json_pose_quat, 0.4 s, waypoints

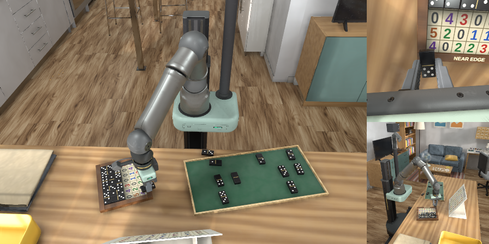R 557 -151 66, 0 0 -100, -88 -48 0, 24. Base. Camera 1161 41 912, -75 -7 -66, -7 100 -3
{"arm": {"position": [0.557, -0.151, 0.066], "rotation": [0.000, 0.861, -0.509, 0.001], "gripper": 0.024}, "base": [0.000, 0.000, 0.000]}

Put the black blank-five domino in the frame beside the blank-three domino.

{"arm": {"position": [0.568, -0.209, 0.054], "rotation": [-0.001, 0.825, -0.565, 0.002], "gripper": 0.016}}
